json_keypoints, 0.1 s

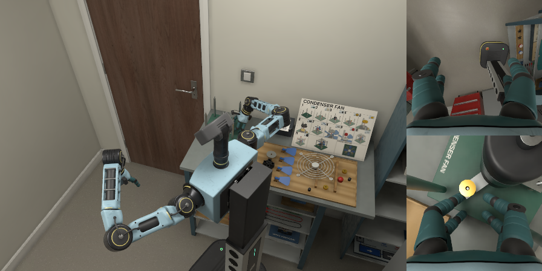R 367 -570 37, 28 30 -91, 72 -69 0, 30, tips 19 -24 131, 19 23 131, -19 22 131, -19 -22 131. L 339 321 314, 0 0 -100, 0 -100 0, 112, tips 19 66 131, 19 -66 131, -19 -66 131, -19 66 131. Base. Camera -515 736 1457, 49 -54 -69, -77 -64 -4
{"right": {"points": [332.4, -605.8, 146.6, 348.5, -552.6, 37.4, 384.6, -587.3, 37.2], "thumb": [18.8, -23.7, 131.3], "index": [18.6, 22.6, 130.9], "middle": [-18.6, 22.3, 131.0], "ring": [-18.6, -22.4, 131.3]}, "left": {"points": [338.8, 321.1, 433.8, 338.7, 255.3, 313.7, 338.7, 387.0, 313.8], "thumb": [18.6, 66.1, 131.1], "index": [18.6, -66.1, 131.0], "middle": [-18.6, -66.1, 131.0], "ring": [-18.6, 66.1, 131.0]}, "base": [0.0, 0.0, 0.000]}

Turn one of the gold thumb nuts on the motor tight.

{"right": {"points": [342.3, -594.1, 146.8, 358.9, -541.5, 37.5, 393.8, -575.4, 37.3], "thumb": [18.8, -22.8, 131.0], "index": [18.6, 22.7, 130.8], "middle": [-18.6, 22.1, 130.7], "ring": [-18.6, -22.1, 130.9]}, "left": {"points": [338.9, 320.7, 433.8, 338.8, 255.0, 313.8, 338.8, 386.7, 313.9]}, "base": [-0.1, -0.1, -0.001]}
